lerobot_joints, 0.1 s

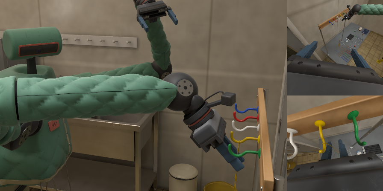R joints -23 119 31 102 -91 54 43, 826 -549 1473, 67 -10 -73, -14 -99 0, 22. L joints 94 33 -33 118 -89 87 17, 584 45 1724, 47 -73 -49, -88 -43 -20, 110. Torso joints 834. Camera 719 -1251 1837, -15 95 -29, 99 15 0
{"right_j1.pos": -22.8, "right_j2.pos": 118.7, "right_j3.pos": 30.6, "right_j4.pos": 102.4, "right_j5.pos": -91.4, "right_j6.pos": 54.2, "right_j7.pos": 43.0, "right_grip.pos": 20, "left_j1.pos": 94.4, "left_j2.pos": 33.2, "left_j3.pos": -33.3, "left_j4.pos": 117.7, "left_j5.pos": -88.8, "left_j6.pos": 87.3, "left_j7.pos": 16.9, "left_grip.pos": 100, "t1.pos": 833.8}

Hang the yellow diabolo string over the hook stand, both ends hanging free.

{"right_j1.pos": -22.8, "right_j2.pos": 118.7, "right_j3.pos": 30.6, "right_j4.pos": 102.4, "right_j5.pos": -91.4, "right_j6.pos": 54.2, "right_j7.pos": 43.0, "right_grip.pos": 20, "left_j1.pos": 94.4, "left_j2.pos": 33.2, "left_j3.pos": -33.3, "left_j4.pos": 117.7, "left_j5.pos": -88.8, "left_j6.pos": 87.3, "left_j7.pos": 16.9, "left_grip.pos": 100, "t1.pos": 833.8}
